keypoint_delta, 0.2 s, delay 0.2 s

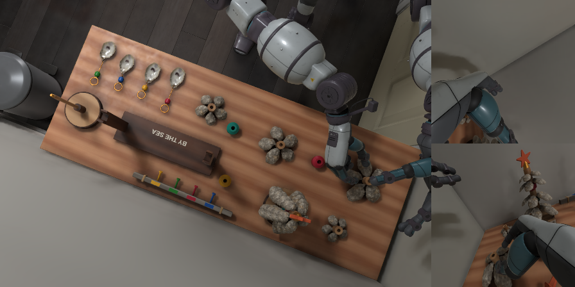R 405 1092 4, 67 55 -49, -59 0 -81, 21, tips 21 29 153, 22 87 154, 9 55 93. L 383 833 -69, -80 14 -58, -59 -29 75, 119, tips 21 14 152, 30 -130 154, 6 -130 154. Base. Camera 1166, 0 100 8, 100 0 0

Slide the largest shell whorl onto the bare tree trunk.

R512504491503500503498500496t500500500i499500500m500500500 L500500500i500500500m500500500 B500500500
